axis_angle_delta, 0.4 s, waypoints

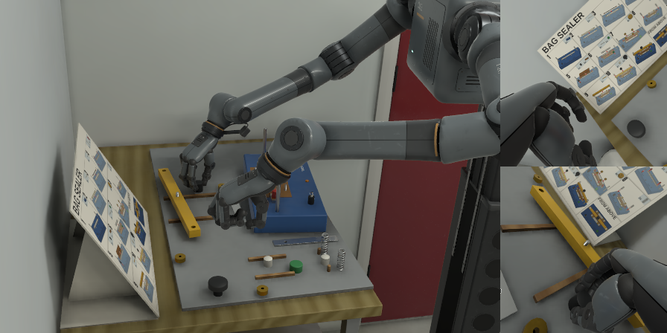R 656 -118 34, 0 0 -100, 77 63 0, 18, tips 17 30 123, 25 64 125, 6 63 124, -13 40 63. L 560 402 208, -1 0 -100, -100 -1 1, 14, tips 17 -25 107, 26 -67 109, 6 -43 75, -13 -40 66. Base. Camera 591 1430 840, -4 -90 -44, -100 3 3

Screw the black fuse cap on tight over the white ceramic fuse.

right position: 0.0 0.0 0.2; rotation: -0.06 0.05 1.00 0.2; gripper: 0.3; thumb: 0.1 0.9 -0.2; index: 0.0 -0.6 -0.2; middle: 0.0 -0.5 -0.2; ring: 0.0 0.0 -0.4
left position: 0.0 0.0 0.0; gripper: 1.4; thumb: 0.0 0.1 0.0; index: 0.0 0.1 0.0; middle: 0.0 0.0 -0.1; ring: 0.0 0.0 0.0
